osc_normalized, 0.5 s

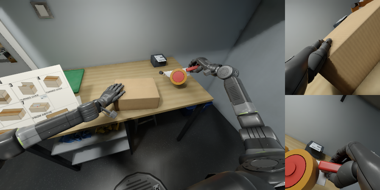R 587 -520 163, 60 15 -79, 80 -6 60, 15, tips 12 31 124, 18 61 125, 4 60 125, -12 55 119, -28 56 109. L 546 -13 46, 35 -27 -89, -72 53 -45, 29, tips 53 -105 74, 26 -144 96, 4 -154 101, -18 -145 96, -40 -123 85. Base. Head -17 43. Camera 94 -27 550, 66 -21 -72, -30 -95 1

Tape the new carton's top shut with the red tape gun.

[-0.164, 0.067, 0.048, -0.381, -0.325, 0.293, 1.00, 0.009, 0.000, 0.000, 0.003, 0.008, 0.006, 0.000, 0.000, 0.000, 0.000, 0.000, 0.000, 0.000, 0.000, 0.000, 0.000, 0.000, 0.000, 0.000, 0.000, 0.000, 0.70, -0.006, -0.002, 0.001, 0.007, 0.004, 0.011, 0.000, 0.000, 0.000, 0.004, -0.001, 0.011, 0.000, 0.000, 0.000, 0.000, 0.000, 0.000, 0.000, 0.000]
